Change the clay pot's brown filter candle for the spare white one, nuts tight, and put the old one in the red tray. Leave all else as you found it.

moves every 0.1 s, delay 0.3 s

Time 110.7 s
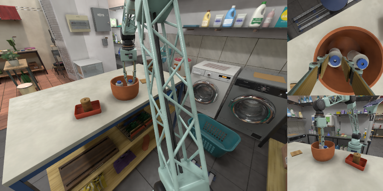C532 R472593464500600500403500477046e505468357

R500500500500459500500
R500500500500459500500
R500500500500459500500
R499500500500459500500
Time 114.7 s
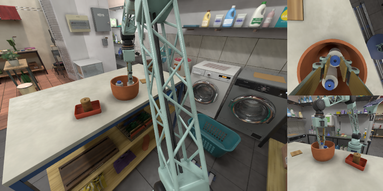C532 R473594464500600500516500401032e505468358

R500500500500541500500
R500500500500541500500
R500500500500541500500
R500500500500541500500
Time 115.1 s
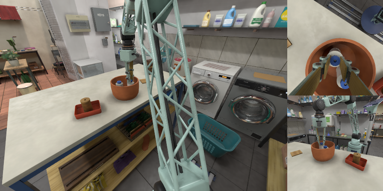C532 R473594464500600500457500410032e505468358

R500500500500541500500
R500500500500541500500
R500500500500541500500
R500500500500541500500
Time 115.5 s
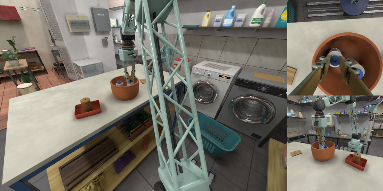C532 R473594464500600500413500451032e505468358

R500500500500541500500
R500500500500541500500
R500500500500541500500
R500500500500542500500
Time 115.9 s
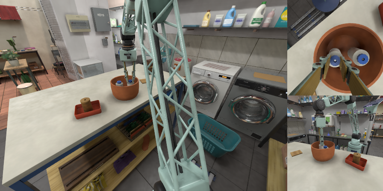C532 R473594464500600500400500510032e505468358

R500500500500541500500
R500500500500541500500
R500500500500541500500
R500500500500541500500
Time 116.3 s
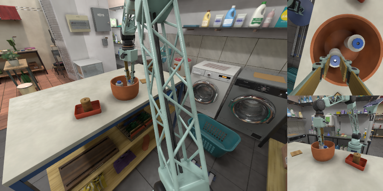C532 R473594464500600500424500565032e505468358

R500500500500541500500
R500500500500541500500
R500500500500541500500
R500500500500541500500
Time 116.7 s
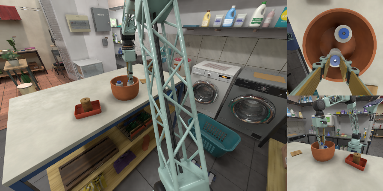C532 R473594464500600500475500597032e505468357

R500500500500542500500
R500500500500542500500
R500500500500541500500
R500500500500541500500
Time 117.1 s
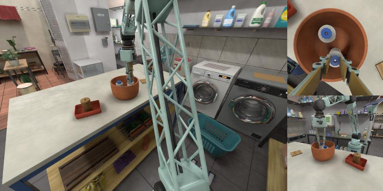C532 R473594464500600500535500594032e505468357

R500500500500538500500
R500500500500524500500
R500500500500509500500
hold
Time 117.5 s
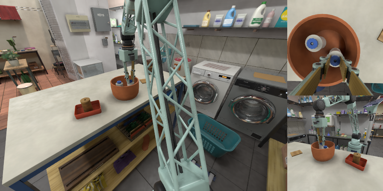C532 R473594464500600500582500557032e505468358

hold
R500500500500500500514
hold
hold
hold
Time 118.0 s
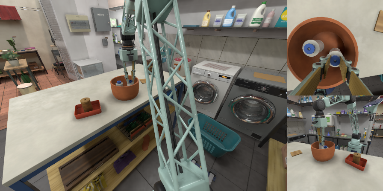C532 R473594464500600500590500544032e505468358

R500500500500497500500
R500500500500483500500
R500500500500468500500
R500500500500460500500
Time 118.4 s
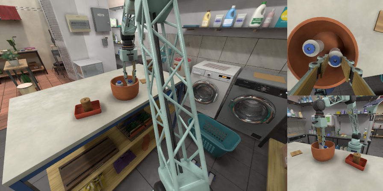C532 R472594464500600500589500545047e505468358

R500500500500458500500
R500500500500459500500
R500500500500459500500
R500500500500459500500
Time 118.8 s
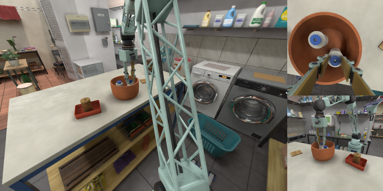C532 R472594464500600500560500580047e505468358

R500500500500459500500
R500500500500459500500
R500500500500459500500
R500500500500459500500
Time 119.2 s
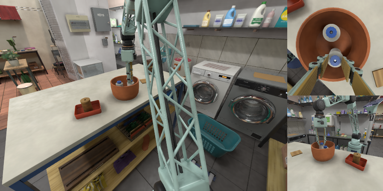C532 R472594464500600500503500600047e505468357

R500500500500459500500
R500500500500459500500
R500500500500459500500
R500500500500459500500
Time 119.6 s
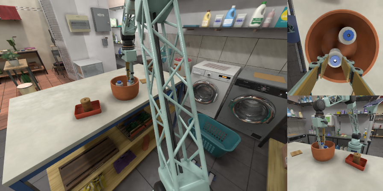C532 R472594464500600500445500584047e505468357

R500500500500459499500
R500500500500459499500
R500500500500459500500
R500500500500459500500
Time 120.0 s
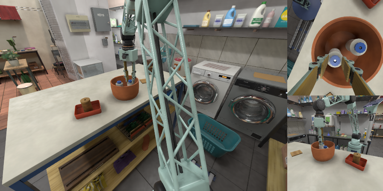C532 R472594464500600500407500537047e505468357

R500500500500459500500
R499500500500459500500
R500500500500459500500
R500500500500459500500
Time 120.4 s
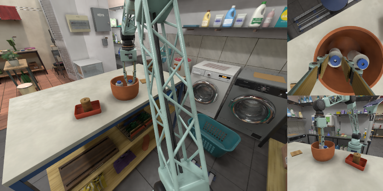C532 R472594464500600500403500477047e505468358

R500500500500459500500
R501500500500459500500
R500500500500459500500
R500500500500459500500
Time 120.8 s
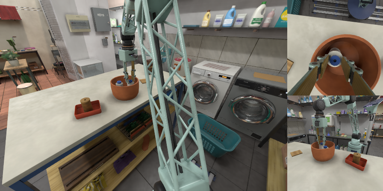C532 R472594464500600500433500425047e505468358

R500500500500459500500
R500500500500459500500
R500500500500459500500
R500500500500459500500
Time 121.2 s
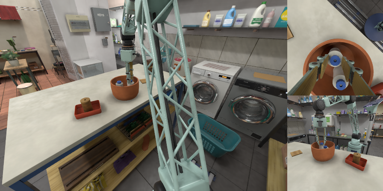C532 R472594464500600500488500401047e505468358

R500500500500459500500
R500500500500459500500
R500500500500459500500
R500500500500459500500
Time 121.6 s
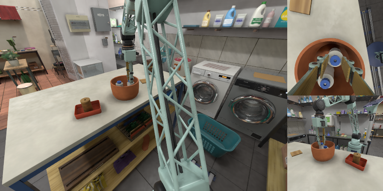C532 R472594464500600500547500412047e505468358

R500500500500459500500
R500500500500459500500
R500500500500459500500
R500500500500462500500
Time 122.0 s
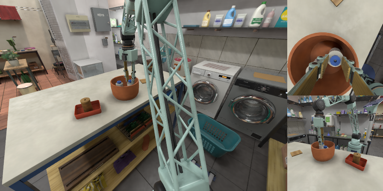C532 R472594464500600500589500455047e505468358

R500500500500476500500
hold
hold
R500500500500500500479
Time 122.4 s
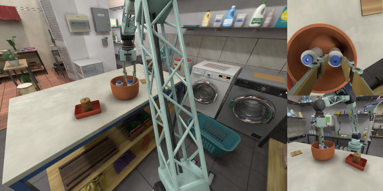C532 R472594464500600500600500510047e505469358

hold
hold
hold
hold
hold
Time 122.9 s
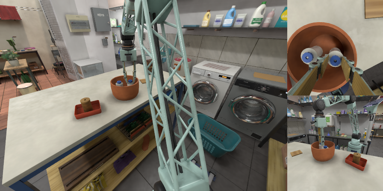C532 R472594464500600500599500513046e505469358

R500500500500503500500
R500500500500517500500
R500500500500533500500
R500500500500540500500
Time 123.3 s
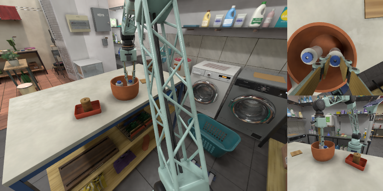C532 R472594464500600500599500513034e505469358

R500500500500541500500
R500500500500541500500
R500500500500541500500
R500500500500541500500
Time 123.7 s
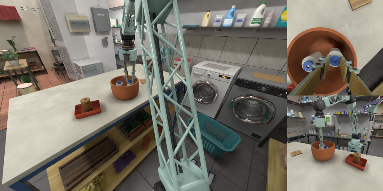C532 R473594464500600500597500474034e505469358

R500500500500541500500
R500500500500541500500
R500500500500541500500
R500500500500542500500
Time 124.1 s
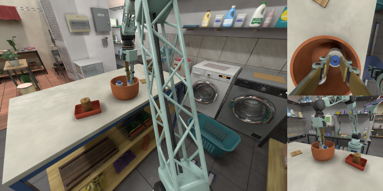C532 R473594464500600500564500423034e505468358

R500500500500542500500
R500500500500541500500
R500500500500540500500
R500500500500541500500
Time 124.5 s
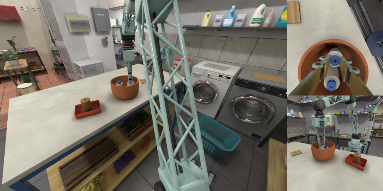C532 R473594464500600500508500400034e505468358

R500500500500541500500
R500500500500541500500
R500500500500541500500
R500500500500542500500
